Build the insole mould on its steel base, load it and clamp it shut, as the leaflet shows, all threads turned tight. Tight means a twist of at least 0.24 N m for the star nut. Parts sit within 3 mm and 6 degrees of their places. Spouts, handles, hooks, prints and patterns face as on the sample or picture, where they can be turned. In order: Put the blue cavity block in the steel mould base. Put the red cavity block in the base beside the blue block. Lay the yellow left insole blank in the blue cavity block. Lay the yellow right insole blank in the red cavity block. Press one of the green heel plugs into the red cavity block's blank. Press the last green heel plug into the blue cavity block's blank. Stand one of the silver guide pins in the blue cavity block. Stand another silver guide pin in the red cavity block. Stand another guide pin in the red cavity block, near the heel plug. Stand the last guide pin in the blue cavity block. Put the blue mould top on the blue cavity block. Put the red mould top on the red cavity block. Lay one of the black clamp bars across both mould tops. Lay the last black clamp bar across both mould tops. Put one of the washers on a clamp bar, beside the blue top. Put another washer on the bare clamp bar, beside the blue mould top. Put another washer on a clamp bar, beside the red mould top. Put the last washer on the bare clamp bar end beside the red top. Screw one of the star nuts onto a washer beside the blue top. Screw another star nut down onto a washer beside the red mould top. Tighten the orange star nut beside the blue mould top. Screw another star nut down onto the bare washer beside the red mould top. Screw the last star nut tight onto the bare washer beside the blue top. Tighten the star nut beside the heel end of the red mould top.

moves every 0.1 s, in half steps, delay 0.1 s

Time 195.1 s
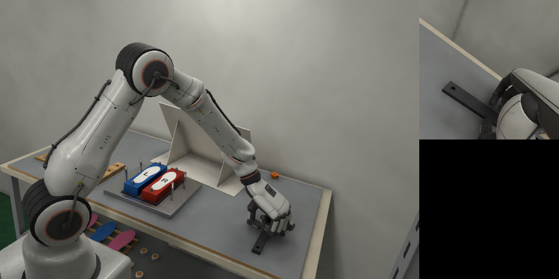C523 R568667459500600499590500457018t524538654i525594656m509562606r486557594l470555585e471538422

R499506498
hold
hold
Rt500503500i499499500
R498498500t500508500i500494500
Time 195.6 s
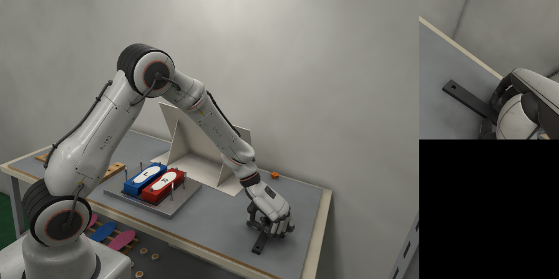C523 R568668459500600499590500457017t524540654i524594656m509562606r486557594l470555585e471538423

Rt500512500i501489501
Rt500501500i500499500r500500499
R498498500t501504497i501497497m500500497r500501497l500500498
Rt502512493i502489492m500499495r500500496l501500496
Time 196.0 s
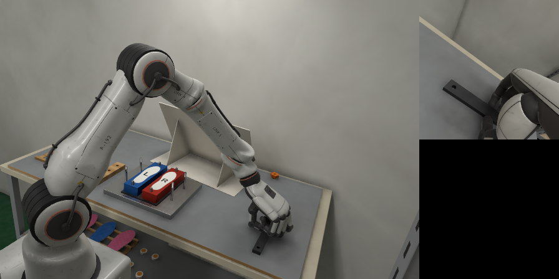C523 R568668459500600499590499457010t524544654i525590656m509562605r486557593l470556584e471538423

Rt503519490i504482490r500500496
Rt502517492m500500495r500500496l501501496
Rt502520492i503480491m500500495r500500496l501501496
Rr500501496
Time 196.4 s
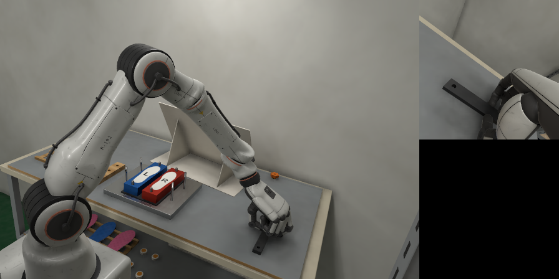C523 R568668459500600499590500457007t525547653i525588655m509561598r486557588l470556579e471538423

Ri503480491m500500496r500501496l500501497
Rt503520491i504480490m500500496r500501496l500501497
hold
R499496498m500501496r500501497l500501497
